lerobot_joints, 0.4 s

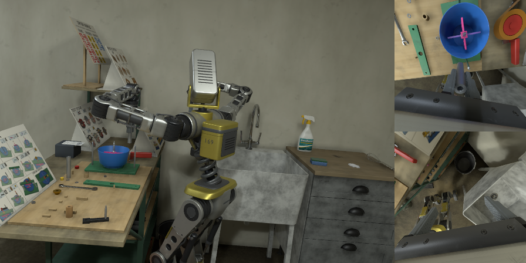R joints 3 115 22 116 -57 99 -147, 308 -349 298, 0 0 -100, 0 -100 0, 110. L joints 106 40 -84 110 -72 101 87, 383 135 238, 0 1 -100, 24 -97 -1, 19. Torso joints 414. Base. Camera -757 1244 580, 54 -82 -20, -82 -56 9
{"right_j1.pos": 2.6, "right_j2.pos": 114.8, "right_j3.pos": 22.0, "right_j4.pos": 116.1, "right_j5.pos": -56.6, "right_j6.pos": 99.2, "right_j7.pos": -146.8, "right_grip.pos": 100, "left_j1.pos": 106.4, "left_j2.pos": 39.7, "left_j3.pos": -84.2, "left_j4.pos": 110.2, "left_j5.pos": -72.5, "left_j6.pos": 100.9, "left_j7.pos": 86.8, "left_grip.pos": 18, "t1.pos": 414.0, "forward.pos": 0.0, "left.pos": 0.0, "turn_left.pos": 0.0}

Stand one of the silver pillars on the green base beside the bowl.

{"right_j1.pos": 2.6, "right_j2.pos": 114.8, "right_j3.pos": 22.0, "right_j4.pos": 116.1, "right_j5.pos": -56.6, "right_j6.pos": 99.2, "right_j7.pos": -146.8, "right_grip.pos": 100, "left_j1.pos": 106.9, "left_j2.pos": 35.5, "left_j3.pos": -84.2, "left_j4.pos": 112.3, "left_j5.pos": -70.7, "left_j6.pos": 99.1, "left_j7.pos": 97.5, "left_grip.pos": 0, "t1.pos": 414.0, "forward.pos": 0.2, "left.pos": 0.0, "turn_left.pos": 0.0}
